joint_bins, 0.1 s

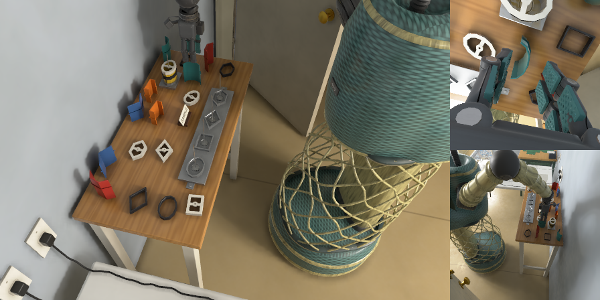R joints 151 33 9 121 -53 -44 57, 614 -328 977, 0 0 -100, -36 -93 0, 46. Torso joints 629. Base. Camera 663 744 1811, -10 -59 -80, -99 15 1

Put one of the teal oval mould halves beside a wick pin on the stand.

126 128 128 128 127 130 128 105 128 128 128 128
